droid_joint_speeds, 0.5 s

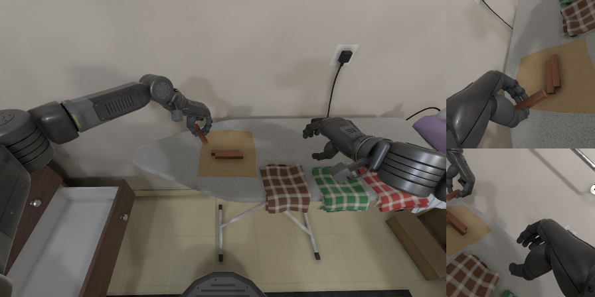R joints 63 81 -73 140 25 -48 67, 421 -235 1052, 41 11 -90, 87 24 43, 42, tips 15 18 125, 21 75 126, 4 75 126, -13 76 122, -27 77 109. L joints 82 30 -90 73 98 -49 -25, 571 78 952, 0 1 -100, -46 89 1, 12, tips 15 -32 124, 24 -58 125, 7 -59 125, -10 -42 56, -22 -41 51. Torso joints 347. Base. Head 0 49. Camera 75 -1 1440, 65 0 -76, 0 -100 0

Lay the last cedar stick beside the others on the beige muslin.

[0.01, 0.00, 0.00, 0.00, 0.01, 0.00, -0.01, 0.56, 0.000, 0.000, 0.000, 0.000, 0.000, 0.000, 0.000, 0.000, 0.000, 0.000, 0.000, 0.000, 0.000, 0.000, 0.000, 0.20, -0.03, -0.31, 0.41, -0.77, 0.15, 1.52, 1.00, 0.000, 0.000, 0.000, 0.000, 0.000, 0.000, 0.000, 0.000, 0.000, 0.000, 0.000, 0.000, 0.000, 0.000, 0.000, -0.002, 0.000, 0.000, 0.000, 0.00, 0.00]
